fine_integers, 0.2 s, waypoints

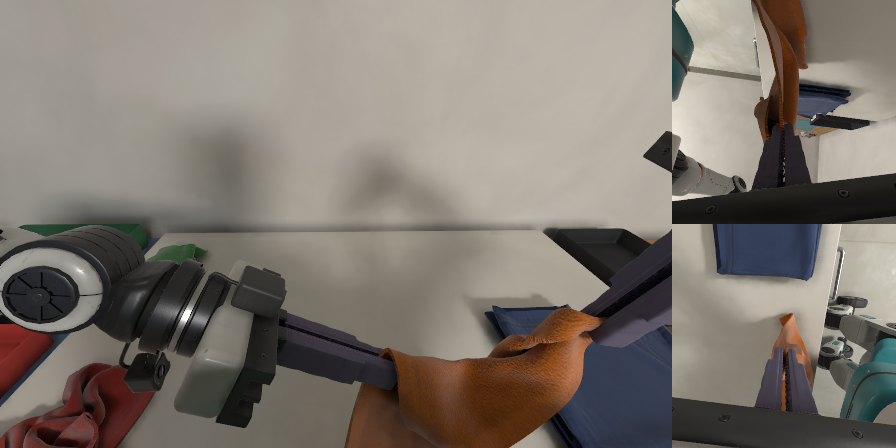R 308 -229 1116, 15 14 -98, -99 6 -14, 5. L 309 -45 1050, 3 -87 -49, 96 17 -24, 3. Base. Head 0 32. Camera 160 0 1306, 85 0 -52, 0 -100 0
30844,-22876,111631,-20230,21325,-39,517,30937,-4514,104998,13458,18424,-10479,306,0,0,0,-5,5513

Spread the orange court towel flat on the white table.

32942,-22887,109230,-20743,20737,-49,604,32819,-4524,102913,12185,19783,-10987,416,-2,-2,-4,-5,5516
